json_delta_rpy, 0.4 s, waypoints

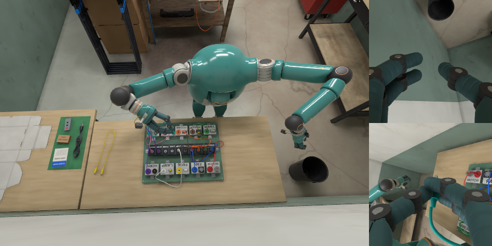R 436 -290 1265, 44 79 -43, 24 -57 -79, 0, tips 0 -6 143, 12 1 145, -12 16 148. L 448 421 1018, 19 61 -77, -87 46 15, 18, tips 0 18 145, 12 -17 146, -12 -18 147. Base. Camera 690 -234 1951, -38 1 -93, 3 100 -1

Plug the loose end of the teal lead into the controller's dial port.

{"right": {"position": {"x": -72.9, "y": 56.1, "z": -14.3}, "rotation": {"roll": -7.6, "pitch": 13.3, "yaw": 5.7}, "thumb": {"thumb_x": 0.0, "thumb_y": 10.0, "thumb_z": -5.5}, "index": {"index_x": 0.0, "index_y": -7.0, "index_z": -3.5}, "middle": {"middle_x": 0.0, "middle_y": -15.1, "middle_z": -6.5}}, "left": {"position": {"x": 0.0, "y": 0.1, "z": 0.0}, "thumb": {"thumb_x": 0.0, "thumb_y": 0.3, "thumb_z": 0.1}, "index": {"index_x": 0.0, "index_y": -0.1, "index_z": 0.4}, "middle": {"middle_x": 0.0, "middle_y": -0.4, "middle_z": 0.2}}}
